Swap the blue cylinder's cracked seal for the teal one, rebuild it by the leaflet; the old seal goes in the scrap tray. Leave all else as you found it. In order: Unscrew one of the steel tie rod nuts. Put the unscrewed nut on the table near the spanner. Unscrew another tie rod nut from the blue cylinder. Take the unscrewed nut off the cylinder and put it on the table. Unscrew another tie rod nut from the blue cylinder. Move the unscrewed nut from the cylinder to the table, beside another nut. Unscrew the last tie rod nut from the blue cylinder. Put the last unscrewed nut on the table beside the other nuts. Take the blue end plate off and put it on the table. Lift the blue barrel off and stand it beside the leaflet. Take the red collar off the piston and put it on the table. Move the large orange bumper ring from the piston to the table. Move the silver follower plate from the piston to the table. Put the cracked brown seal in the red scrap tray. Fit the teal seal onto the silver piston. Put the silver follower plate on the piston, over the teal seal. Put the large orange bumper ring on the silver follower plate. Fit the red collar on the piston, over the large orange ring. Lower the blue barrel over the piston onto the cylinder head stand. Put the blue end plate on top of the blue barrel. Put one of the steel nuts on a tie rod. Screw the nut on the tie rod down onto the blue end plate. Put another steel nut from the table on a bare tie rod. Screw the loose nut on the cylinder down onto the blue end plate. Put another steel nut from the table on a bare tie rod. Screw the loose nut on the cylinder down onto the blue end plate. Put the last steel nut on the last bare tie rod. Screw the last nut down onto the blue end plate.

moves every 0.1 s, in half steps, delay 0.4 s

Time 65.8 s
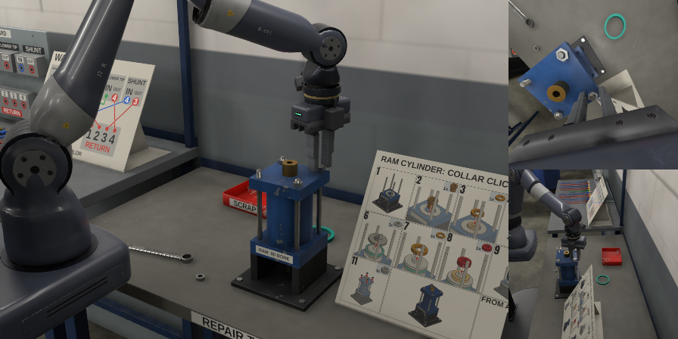C521 R532608529500600500583500555025e458513509

R498498500500540500500
hold
hold
hold
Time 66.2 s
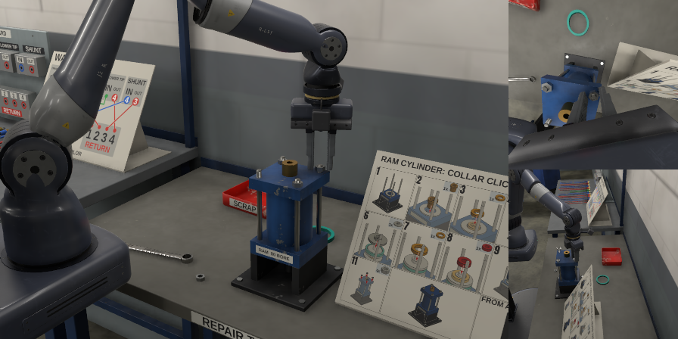C521 R532608529500600500598500478025e458513509

hold
R500500500500500498488
hold
hold
R496498500
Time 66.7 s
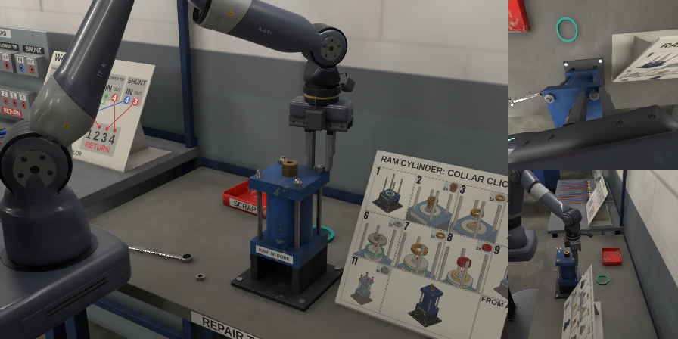C521 R532608529500600500592500461025e458513509

R496498500500476502500
R496498500500434502494
R496498500500404500500
R498498500500392500500
